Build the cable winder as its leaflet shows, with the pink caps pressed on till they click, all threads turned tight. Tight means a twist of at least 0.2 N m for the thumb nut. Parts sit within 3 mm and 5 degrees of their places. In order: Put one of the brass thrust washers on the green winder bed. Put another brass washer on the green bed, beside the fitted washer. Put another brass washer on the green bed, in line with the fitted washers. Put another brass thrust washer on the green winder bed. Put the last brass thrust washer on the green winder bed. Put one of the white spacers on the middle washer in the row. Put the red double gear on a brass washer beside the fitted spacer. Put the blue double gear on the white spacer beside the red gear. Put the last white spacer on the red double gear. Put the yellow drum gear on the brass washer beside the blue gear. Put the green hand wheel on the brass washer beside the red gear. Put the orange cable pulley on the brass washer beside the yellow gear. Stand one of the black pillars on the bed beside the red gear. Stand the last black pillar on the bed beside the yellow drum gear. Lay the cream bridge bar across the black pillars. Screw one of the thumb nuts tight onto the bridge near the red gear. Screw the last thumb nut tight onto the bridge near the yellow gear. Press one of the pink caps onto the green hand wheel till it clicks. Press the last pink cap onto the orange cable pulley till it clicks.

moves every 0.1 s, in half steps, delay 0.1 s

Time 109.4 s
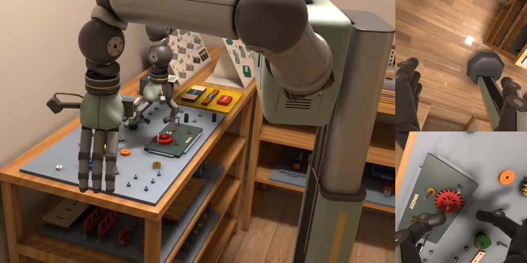C526 R475679628499600500404499472042t500469629i523602629m500529630r477602629e511583687 L464621461500600499502501600126t500576645i523426647m500426647r477426647e528543427

R415498430e412492428
R415498430e420496427
R415502430e427504422
R415508430e431506415
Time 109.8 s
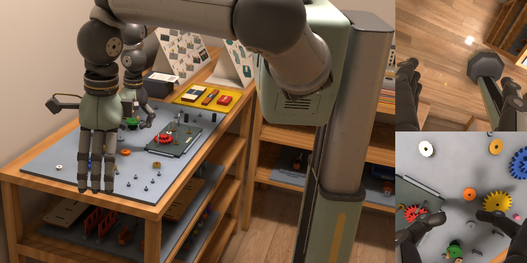C526 R458680615499600500404499472042t500469629i523603629m500529630r477602629e497581675 L463621460500600499502501600126t500576645i523426647m500426647r477426647e528543427

R415520430e436514409
R417534434e445522406 Le496500502
R424546441e452532407
R436544452e467530420
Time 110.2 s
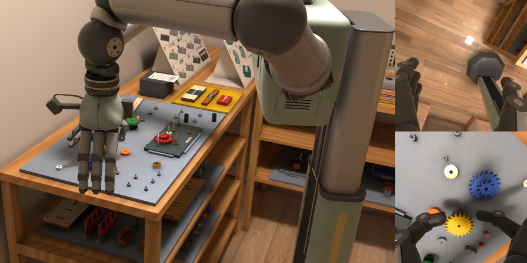C526 R440685599499600500404500472042t500469629i523603629m500529630r477602629e483584656 L463621460500600499502501600126t500576645i523426647m500426647r477426647e529543427

R455540466e476528436
R476524482e489518464
R493510493e496510483
R497500500499502501500e498504493
